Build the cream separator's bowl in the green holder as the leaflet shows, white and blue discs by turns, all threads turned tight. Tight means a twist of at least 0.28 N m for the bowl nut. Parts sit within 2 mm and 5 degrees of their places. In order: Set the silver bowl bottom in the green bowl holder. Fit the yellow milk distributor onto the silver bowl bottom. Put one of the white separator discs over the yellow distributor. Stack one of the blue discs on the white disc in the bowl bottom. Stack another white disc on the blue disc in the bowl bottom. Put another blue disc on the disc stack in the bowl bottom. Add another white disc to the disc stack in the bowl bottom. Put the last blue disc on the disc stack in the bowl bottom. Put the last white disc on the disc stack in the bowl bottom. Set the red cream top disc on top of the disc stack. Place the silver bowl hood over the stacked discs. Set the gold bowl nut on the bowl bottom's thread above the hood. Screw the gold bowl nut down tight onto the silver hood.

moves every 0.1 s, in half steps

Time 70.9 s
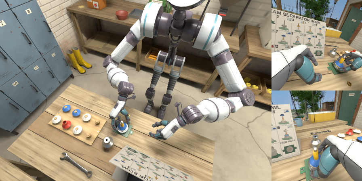C552 R482707340530581450416497446047t521512653i521604654m509554588e448701485 L529697330436571530543500590019t521470653i522415655m509446593e682680377

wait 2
Rm500500501
hold
R498496504m500500501
R495484509
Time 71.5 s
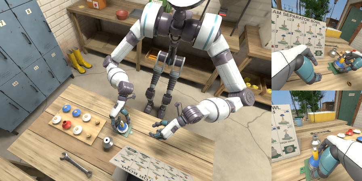C552 R482707341530581450416497446049t521510653i521605654m509554593e447701486 L529697330436571530543500590019t521470653i522415655m509446593e682680377

R488466520
R480444532
R466436541501502502500e464466525
R453444544501504502500e459460532
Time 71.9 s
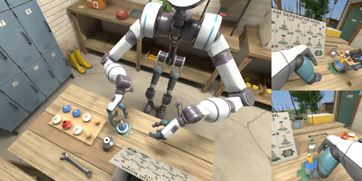C552 R477696347529582450415497447049t521510653i521605654m509554593e443697489 L530697330436571530543500590019t521470653i522415655m509446593e682680378

R435462541501506502500e460462543
R421486537500508500500e465468552
R406496531500510500500e468468555
R395504533503512500500e470466558
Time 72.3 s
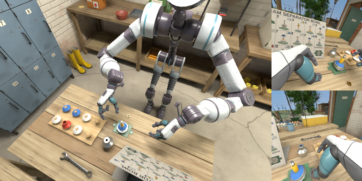C552 R460693354526582448412497452049t521510653i521605654m509554593e435690499 L530697330436571530543500590019t521470653i522415655m509446593e682680378

R390504534501514502500e473462559
R389506535501514502500e475462557
R390508537501514502500e476464556
R389508535500514500500e478464552
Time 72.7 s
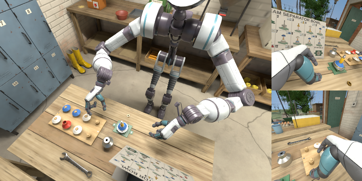C552 R437695361520583447408497460049t521510653i521605654m509554593e430682510 L530697330436571530543500590019t521470653i522415655m509446593e682680378

R392506533500514500500e481464547
R399506532501514502500e485466538
R418504526501512502500
R444504518501508502500
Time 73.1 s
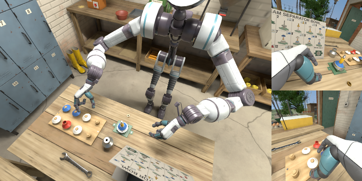C552 R418696367516583446405498468049t521510653i521605654m509554593e427675519 L529697330436571530543500590019t521470653i522415655m509446593e682680378

R468502508
R487500503
hold
hold
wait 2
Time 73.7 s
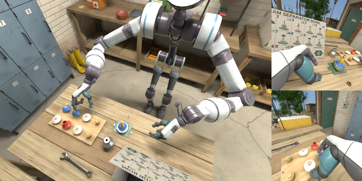C552 R415696368515583446405497469049t521510653i521605654m509554593e426674520 L529697330436571530543500590019t521470653i522415655m509446593e682680378

R500506497t500501500i500499500
R502512493
R504524486
R506534479
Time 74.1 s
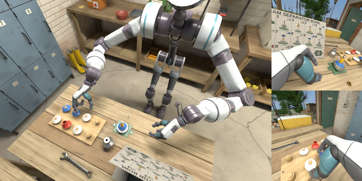C552 R416700366515583446405497469048t521511653i521604654m509554593e427676518 L529697330436571530543500590019t521470653i522415655m509446593e682680378

R507544474
R507546471
R507542474e514526476
R506536476e512520480
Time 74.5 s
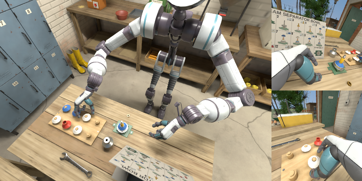C552 R417708360515583446405497469048t521511653i521604654m509554593e431682514 L529697330436571530543500590019t521470653i522415655m509446593e682680378

R504526483e508514485
R504516489
R500508497
hold
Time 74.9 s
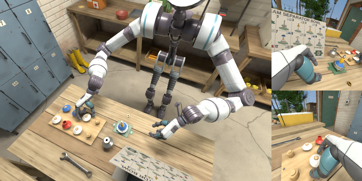C552 R418711358515583446405497469048t521511653i521604654m509554593e432684511 L529697330436571530543500590019t521470653i522415655m509446593e682680378

hold
R500500500
Rt500501500i500498500
Rt500505500i500494500
Rt500508500i500491500
Rt500511500i500495500
